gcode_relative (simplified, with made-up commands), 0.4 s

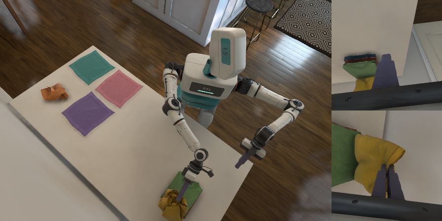R 784 -57 1007, 80 -24 -55, 50 -26 83, 5. L 540 258 979, 53 -26 -81, 44 90 0, 0. Base. Camera 905 -203 2128, -48 -1 -88, -19 98 9

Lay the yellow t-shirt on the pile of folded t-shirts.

T1 G91 G1 X-18.7 Y10.0 Z-13.2 A1.7 B3.9 C-0.5 S0.0
